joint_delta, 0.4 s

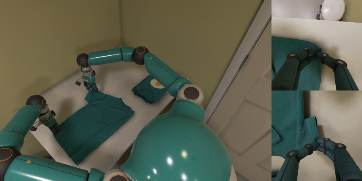R joints 123 42 -89 64 103 -84 47, 632 -97 846, -1 -1 -100, 100 0 -1, 0, tips 0 -6 142, 12 6 144, -12 7 144. L joints 128 63 -106 87 -72 71 46, 585 207 826, 1 0 -100, 100 0 1, 0, tips 0 6 143, 12 -8 145, -12 -7 144. Torso joints 359. Base. Camera -24 282 1646, 42 -51 -75, -77 -64 1

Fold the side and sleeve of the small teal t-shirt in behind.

R521534491574507510542500t500516491i500486494m500487494 L509519498538486489522500t500482490i500515493m500514493 T502
